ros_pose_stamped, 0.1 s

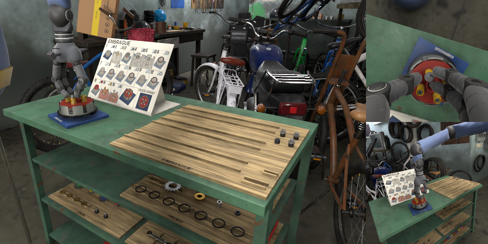R 712 140 116, 1 0 -100, 12 99 0, 18, tips 0 -21 176, 15 20 178, -15 20 178. Base. Camera -171 -511 403, 90 24 -37, 25 -97 0
pose: {position: {x: 0.7117, y: 0.1400, z: 0.1156}, orientation: {x: 0.060, y: 0.998, z: 0.001, w: 0.003}}
gripper: {position: 0.0180}
thumb: {thumb_x: 0.0000, thumb_y: -0.0208, thumb_z: 0.1764}
index: {index_x: 0.0152, index_y: 0.0196, index_z: 0.1784}
middle: {middle_x: -0.0152, middle_y: 0.0197, middle_z: 0.1779}
base: {forward: 0.0000, left: 0.0000, turn_left: 0.000}

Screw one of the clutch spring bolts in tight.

pose: {position: {x: 0.7133, y: 0.1406, z: 0.1154}, orientation: {x: -0.157, y: 0.988, z: 0.002, w: 0.002}}
thumb: {thumb_x: 0.0000, thumb_y: -0.0204, thumb_z: 0.1771}
index: {index_x: 0.0152, index_y: 0.0201, index_z: 0.1782}
middle: {middle_x: -0.0152, middle_y: 0.0201, middle_z: 0.1778}
